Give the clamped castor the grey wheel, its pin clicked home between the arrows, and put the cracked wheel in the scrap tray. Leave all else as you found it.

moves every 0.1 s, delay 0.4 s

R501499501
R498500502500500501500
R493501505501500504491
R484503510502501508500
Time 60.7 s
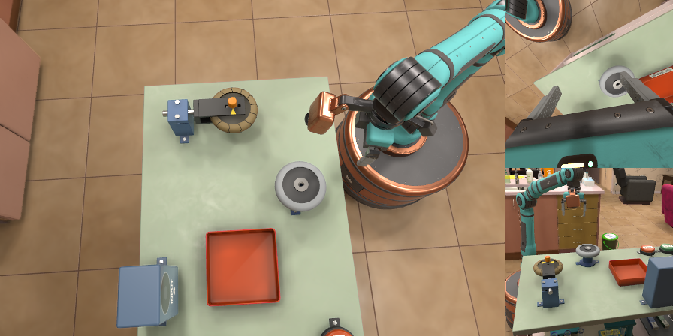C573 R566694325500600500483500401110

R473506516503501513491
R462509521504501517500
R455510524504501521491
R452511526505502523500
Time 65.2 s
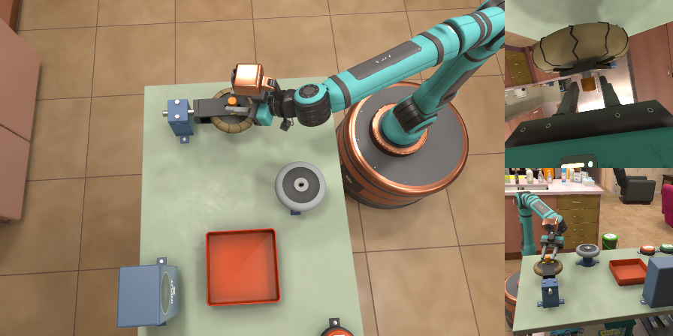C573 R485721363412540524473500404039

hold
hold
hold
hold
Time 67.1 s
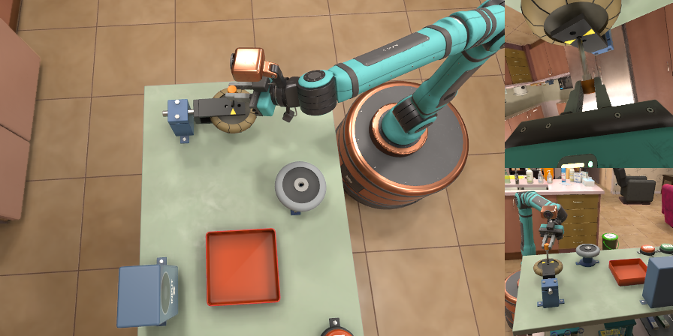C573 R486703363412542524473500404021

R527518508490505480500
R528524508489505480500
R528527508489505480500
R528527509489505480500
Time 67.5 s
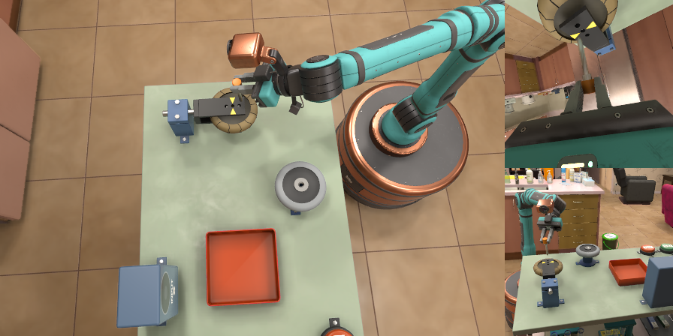C573 R493702365423560523468496405021

R528527508490505479500
R528527508490505479500
R529527507490505479500
R529526507489506480500
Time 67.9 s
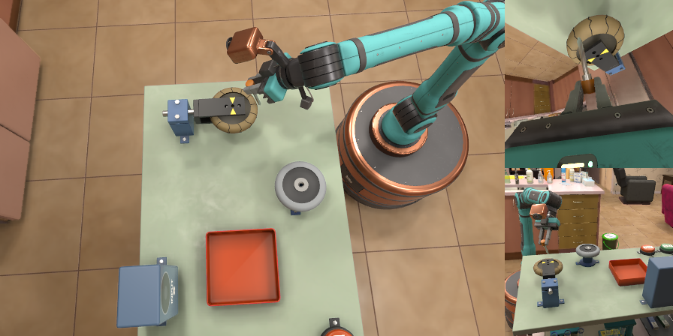C573 R501710368439577519462492408021

R529526508489506480500
R529526507489505480500
R529525507490505480500
R529524507490505480500
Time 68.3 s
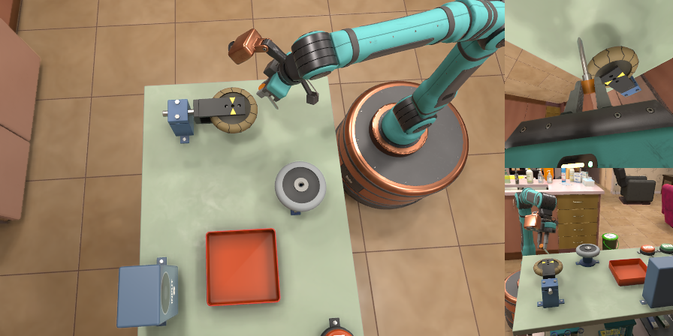C573 R510720370461591512454492411021

R529524507490505479500
R528525507489505479500
R528524507489505480500
R528524507490505480500
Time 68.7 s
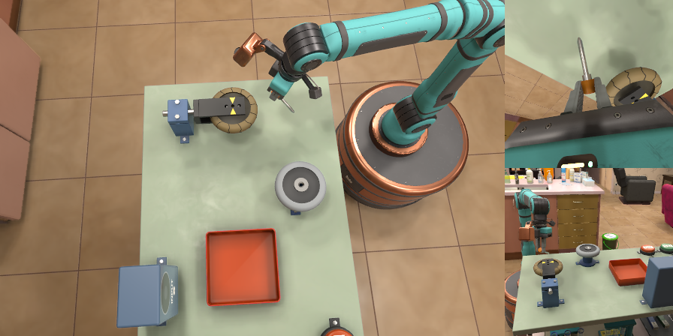C573 R520729372484599501447493416021

R526524506491505482500
R521525505492504485500
R515525504494503489500
R509524502
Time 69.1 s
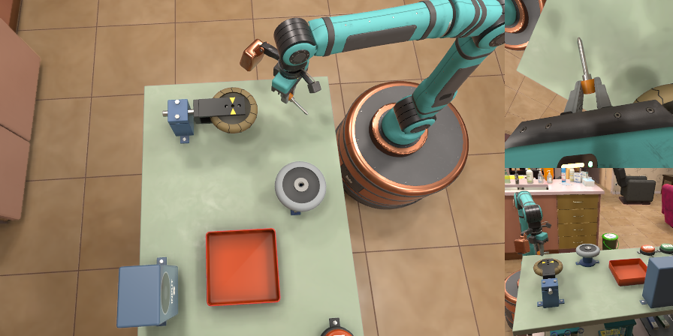C573 R530738375509599489440496420021

R505519502499500497500
R503513501
R502507501500500500500
hold
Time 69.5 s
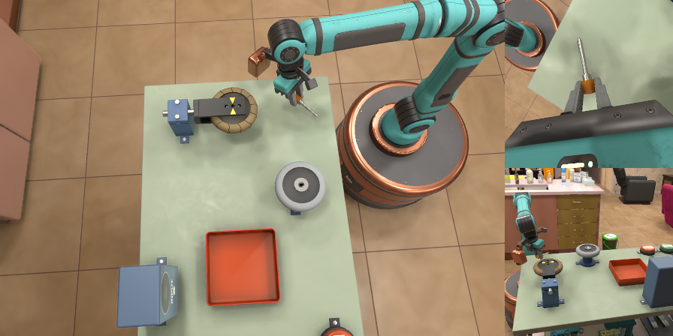C573 R536747376525595479436500423021

hold
hold
hold
R501500500
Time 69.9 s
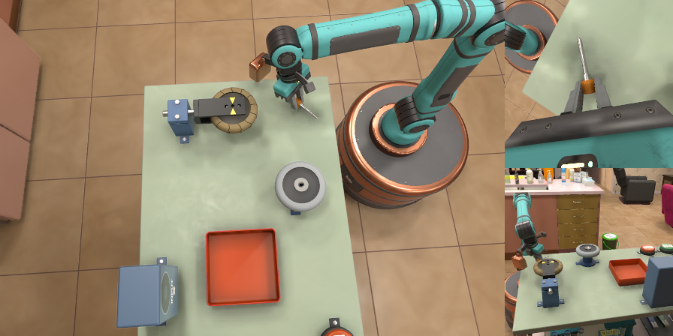C573 R537752376526594479436501423021

R501502500
R501504500
R501506500
R501506500499500500500
R501506500
R501507501
